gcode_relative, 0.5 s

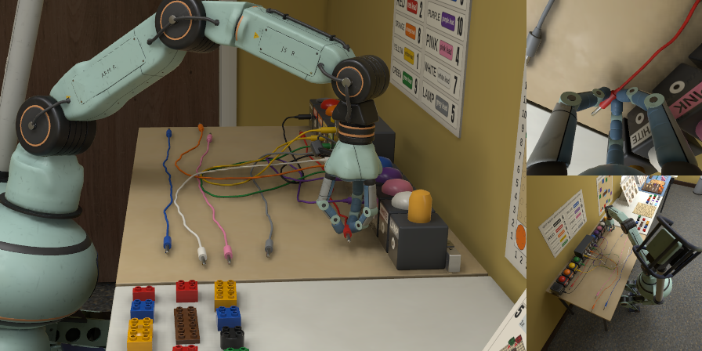R 358 -516 776, -3 1 -100, 96 -26 -4, 7, tips 0 -14 145, 8 7 144, -4 7 142. Base. Camera -372 -1710 1292, 41 86 -29, 90 -43 1

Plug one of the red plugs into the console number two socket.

G91 G1 X-13.3 Y64.8 Z65.3 A0.3 B-0.5 C19.4 S17.7
M100 (thumb) 1.0 7.5 -8.6
M100 (index) -5.8 -4.3 -8.7
M100 (middle) 6.3 -5.5 -7.4
